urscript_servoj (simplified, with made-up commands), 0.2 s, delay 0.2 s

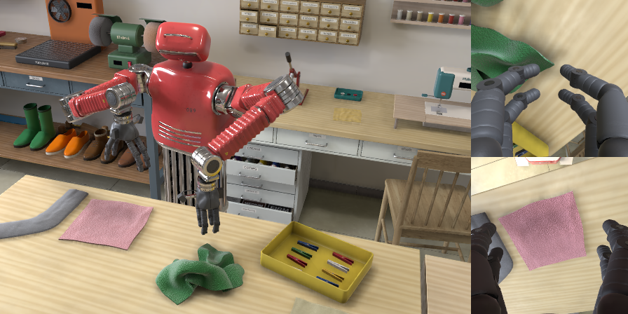R joints 93 6 -65 88 88 -114 -8, 470 40 204, 0 0 -100, 0 100 0, 126, tips 18 -74 147, 18 74 147, -18 74 147, -18 -74 147. L joints -39 132 25 99 118 -62 72, 508 388 86, 0 0 -100, -71 -71 0, 24, tips 18 20 147, 18 -20 147, -18 -20 147, -18 20 147. Torso joints 398. Camera 1613 1100 1074, -76 -43 -49, -50 87 2
right: servoj([1.6220, 0.1006, -1.1420, 1.5428, 1.5272, -1.9959, -0.1441])
right: rq_move(0)
right: set_thumb([0.018, -0.074, 0.147])
right: set_index([0.018, 0.074, 0.147])
right: set_middle([-0.018, 0.074, 0.147])
right: set_ring([-0.018, -0.074, 0.147])
left: servoj([-0.6861, 2.3052, 0.4423, 1.7286, 2.0552, -1.0854, 1.2595])
left: rq_move(206)
left: set_thumb([0.018, 0.020, 0.147])
left: set_index([0.018, -0.020, 0.147])
left: set_middle([-0.018, -0.020, 0.147])
left: set_ring([-0.018, 0.020, 0.147])
set_torso([0.398])

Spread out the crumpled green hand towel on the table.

left: servoj([-0.7158, 2.3041, 0.4374, 1.7334, 2.0372, -1.0485, 1.2662])
left: set_index([0.018, -0.021, 0.147])
left: set_middle([-0.018, -0.021, 0.147])
